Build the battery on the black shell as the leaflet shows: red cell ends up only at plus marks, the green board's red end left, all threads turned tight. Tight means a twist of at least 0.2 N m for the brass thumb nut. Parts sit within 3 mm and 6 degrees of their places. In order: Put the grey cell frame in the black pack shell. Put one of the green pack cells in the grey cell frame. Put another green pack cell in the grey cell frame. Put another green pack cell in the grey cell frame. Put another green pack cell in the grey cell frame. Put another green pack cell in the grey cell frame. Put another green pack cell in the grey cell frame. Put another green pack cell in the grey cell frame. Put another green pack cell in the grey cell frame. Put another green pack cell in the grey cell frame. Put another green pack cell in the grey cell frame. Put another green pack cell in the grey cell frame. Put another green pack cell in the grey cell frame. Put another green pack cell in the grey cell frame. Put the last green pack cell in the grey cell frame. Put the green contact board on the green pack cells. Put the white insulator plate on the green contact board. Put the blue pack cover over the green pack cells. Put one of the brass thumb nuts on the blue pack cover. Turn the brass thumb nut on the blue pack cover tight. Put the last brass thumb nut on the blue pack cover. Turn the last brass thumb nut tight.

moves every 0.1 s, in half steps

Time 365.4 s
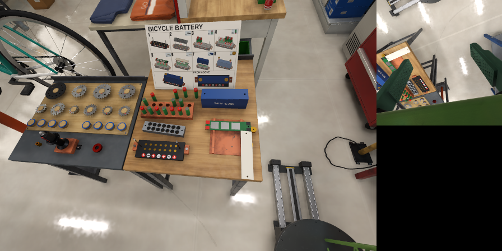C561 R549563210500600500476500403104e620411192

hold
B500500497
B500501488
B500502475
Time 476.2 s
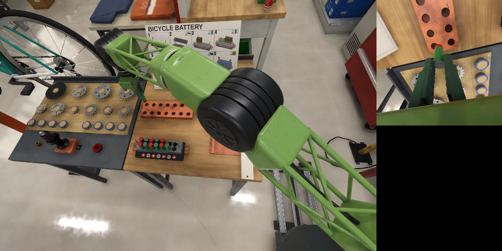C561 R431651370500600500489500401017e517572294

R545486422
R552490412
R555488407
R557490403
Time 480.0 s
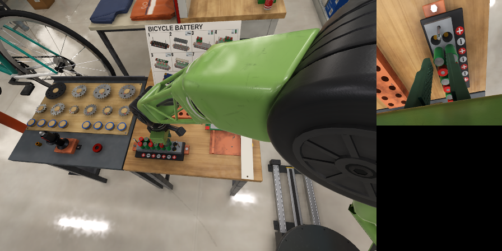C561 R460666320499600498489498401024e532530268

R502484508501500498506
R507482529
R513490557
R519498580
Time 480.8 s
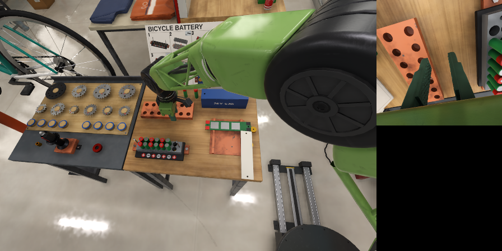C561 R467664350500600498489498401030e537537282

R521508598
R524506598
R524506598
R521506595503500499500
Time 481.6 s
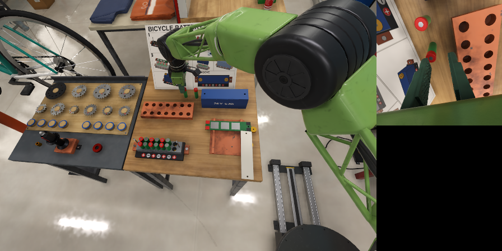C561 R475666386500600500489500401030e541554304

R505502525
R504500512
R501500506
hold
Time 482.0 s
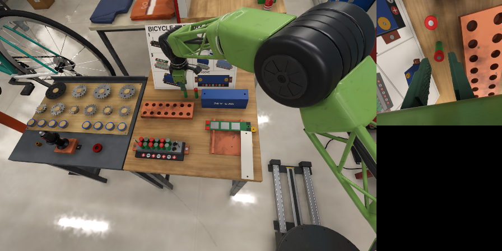C561 R476666389500600500489500401030e542556306

hold
hold
R500508500
R500518500
R500526500
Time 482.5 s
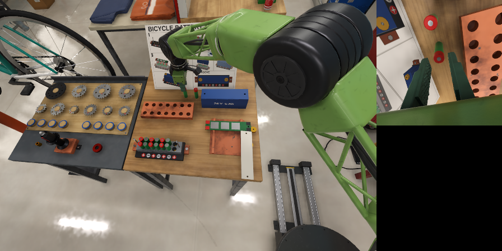C561 R476668389500600500489500401030e542557306

R500526500
R500524500
R500518500
R500510500
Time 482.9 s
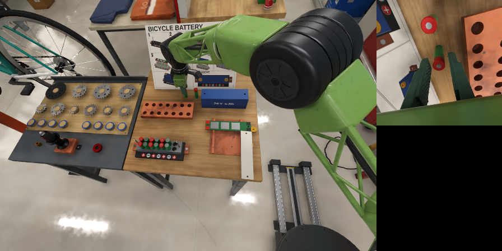C561 R476673389500600500489500401030e541559308

hold
hold
R500500500500500500480
hold
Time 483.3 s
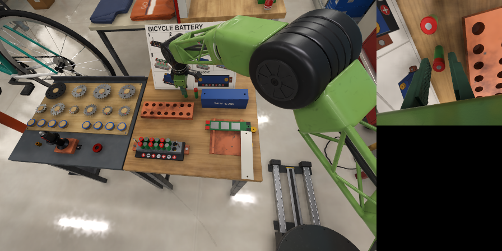C561 R476674389500600500489500401027e541559308

hold
hold
R500496500
R500486500
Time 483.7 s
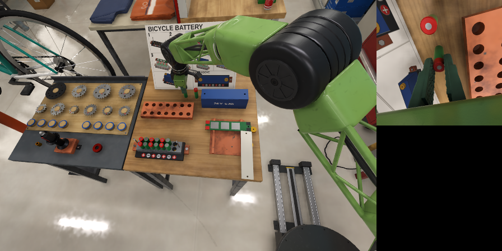C561 R476674389500600500489500401017e541559308

R500472500
R500448500
R499428497
R497418479
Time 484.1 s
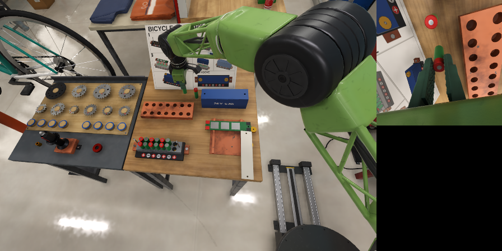C561 R476663389500600500489500401017e542555305

R494424455
R489446426
R487470407
R484484398
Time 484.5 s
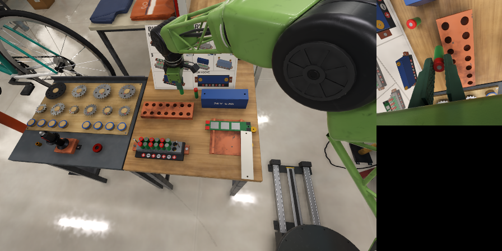C561 R474651374500600501489501401017e544542294

R485484396
R485484396
R485484396
R485484396
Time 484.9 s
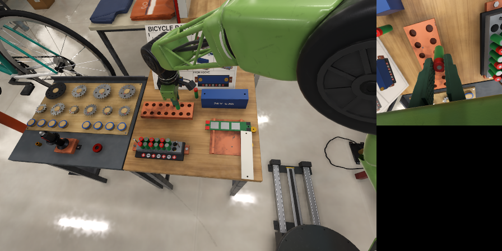C561 R471649355500600501489501401017e543530280

R485484396
R485484396
R485484396
R485488396
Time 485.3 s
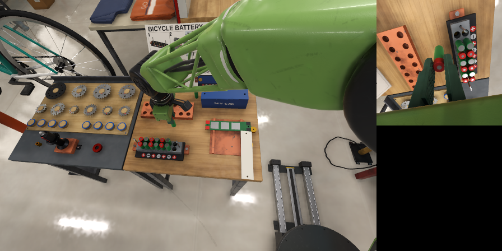C561 R467645329500600501489501401017e543521266

R487500405
R491536434
R495570468
R497578491
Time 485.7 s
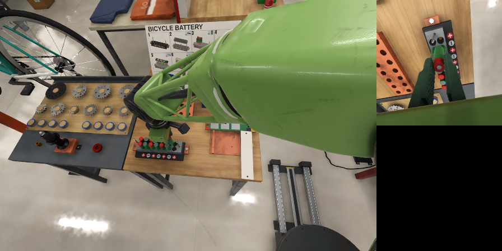C561 R465649315500600501489501401017e540519260

R499562497
R501540498
R500524500
R500510500
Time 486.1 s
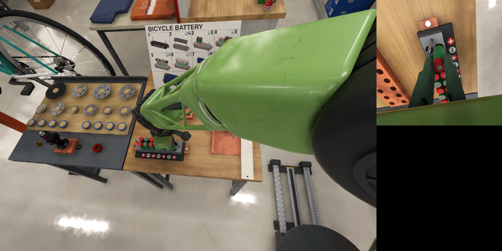C561 R465662314500600500489500401017e536524262

R500506500
hold
hold
hold
hold
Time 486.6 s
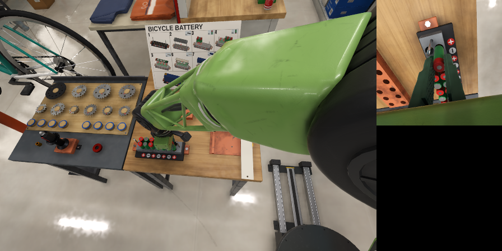C561 R465663314500600500489500401017e536524263

R501502498
R501506498
R500508500
R500510500
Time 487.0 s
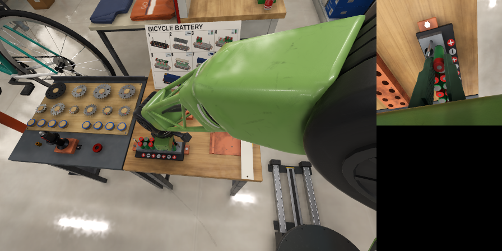C561 R465664314500600500489500401017e535524263

R500512500
R500512500
R500512500
R500510500
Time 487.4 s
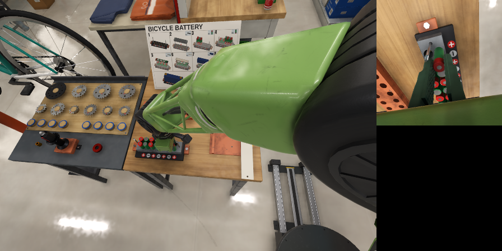C561 R465667314500600500489500401017e534526264

R500510500
R500510500
R500510500
R500512500
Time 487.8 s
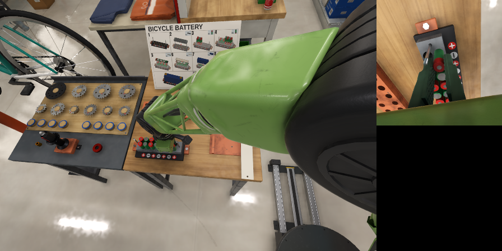C561 R465669314500600500489500401017e534527264

R500512500
hold
hold
hold
R500502500500500500510
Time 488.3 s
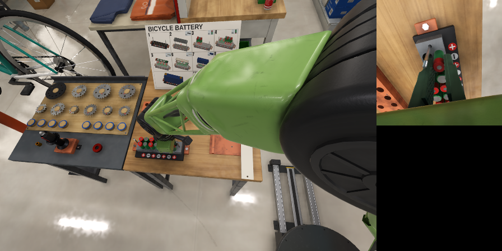C561 R465670314500600500489500401017e533527265

R500500500500500500509
hold
R500500500
R500500500
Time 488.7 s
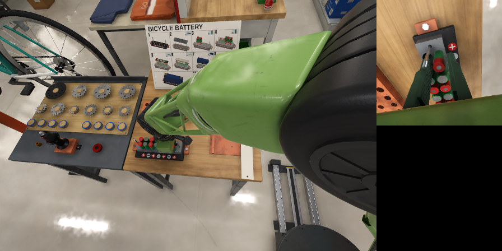C561 R465670314500600500489500401026e533527265

R500490500
R500474500
R502450501
R503432509500500500504
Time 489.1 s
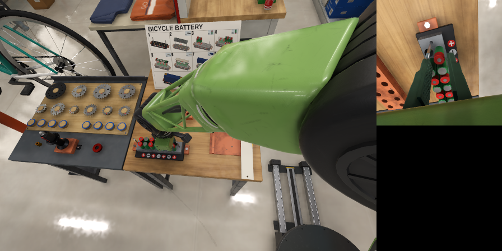C561 R465663314500600500489500401026e535525263

R514444540
R527474575
R531500598
R534510600
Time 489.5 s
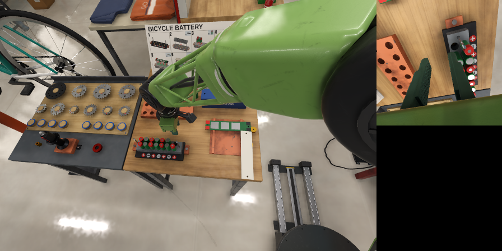C561 R470657328500600500489500401030e541524269

R534518600
R533518601
R534514600
R534516600
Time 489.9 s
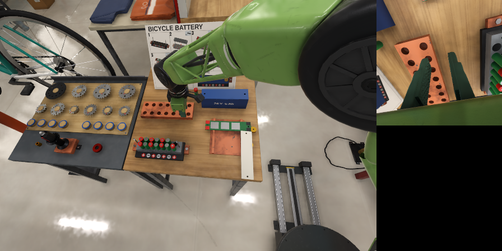C561 R478661352500600500489500401030e544531282

R533514601
R532516600
R532516596
R532516593
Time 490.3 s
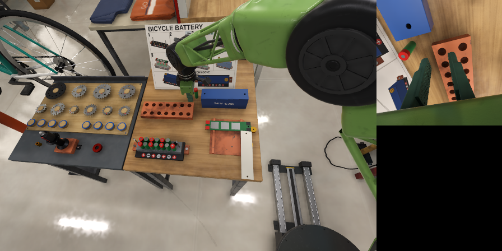C561 R485664373500600500489500401030e547540296

R526512580
R521510562
R514506540
R509506526
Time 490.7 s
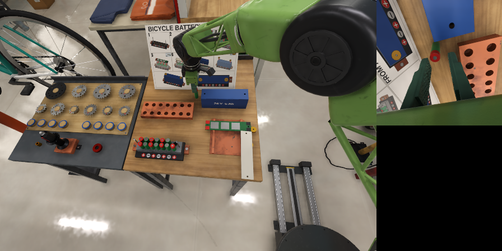C561 R489666385500600500489500401030e550547304

R504500512
hold
R499500502
hold
R500502500
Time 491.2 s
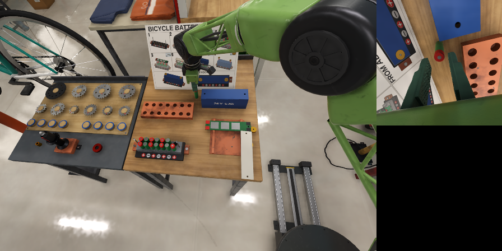C561 R490666387500600500489500401030e550547305

hold
hold
R500506500
R500512500
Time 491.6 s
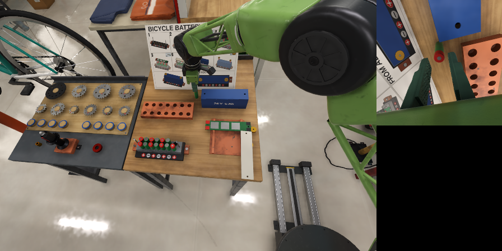C561 R490667387500600500489500401030e550548305

R500518500
R500520500
R500518500
R500514500
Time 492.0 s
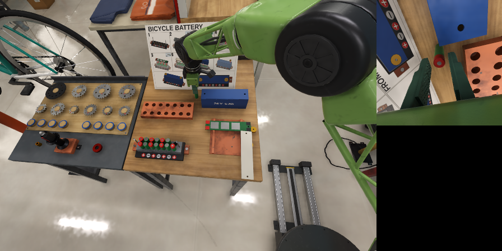C561 R490671387500600500489500401030e549549306

R500508500
hold
R500500500500500500480
hold
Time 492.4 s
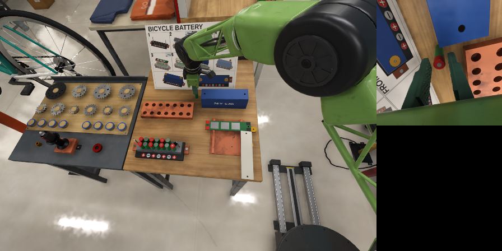C561 R490672387500600500489500401024e549550306

hold
hold
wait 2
R500498500
R500488500
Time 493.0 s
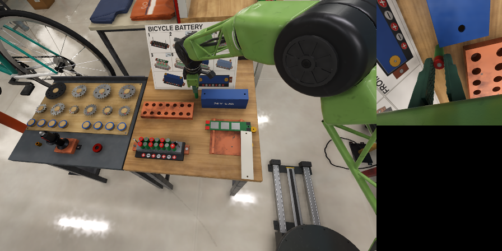C561 R490672387500600500489500401017e549550306

R500474500
R500448500
R499428497
R493418478
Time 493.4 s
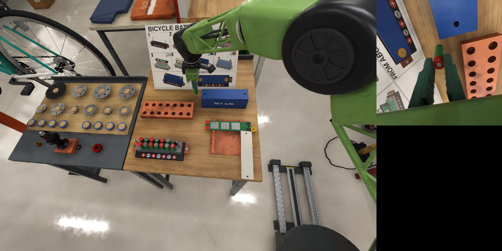C561 R490662386500600500489500401017e551545304

R483424457
R474450430
R469476410
R464490399
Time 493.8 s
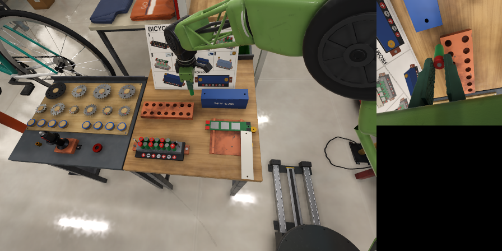C561 R485651373500600501489500401017e550535293

R464490399
R464490402
R464490399
R464490399
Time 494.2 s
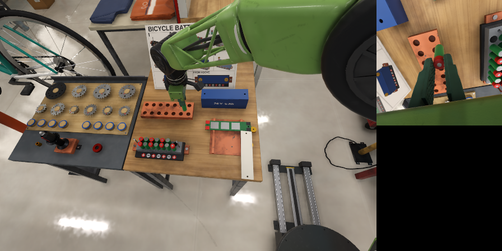C561 R477649351500600501489501401017e547527279

R464490399
R464490399
R466494400
R470514415
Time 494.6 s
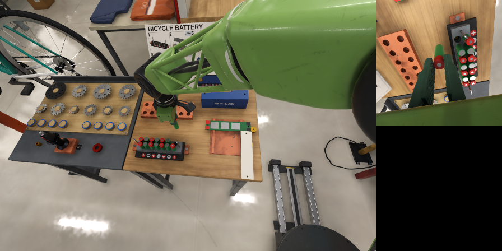C561 R469647329500600501489501401017e544520267

R475538433500500500500
R485556461
R494556487
R500542500
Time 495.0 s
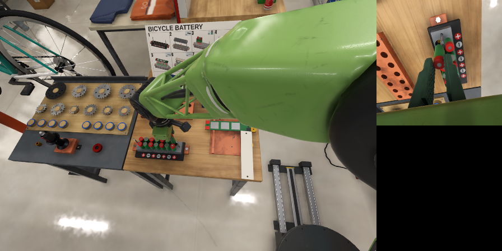C561 R466657320500600501489501401017e538523264

R502526501
R500512500
R500506500
hold
